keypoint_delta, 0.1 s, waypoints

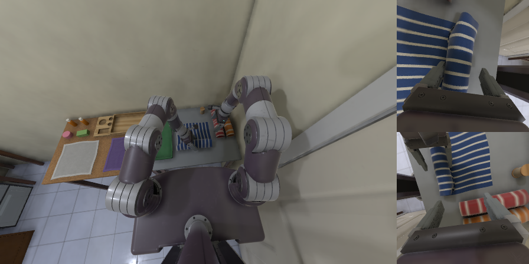R 108 748 481, -31 95 -4, -8 1 100, 94. L -23 868 390, 49 86 -15, 9 -22 -97, 82. Base. Camera 913, 0 87 49, 100 0 0

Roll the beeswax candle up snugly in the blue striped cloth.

R500500500 L499499494501509517502494510 B500500500
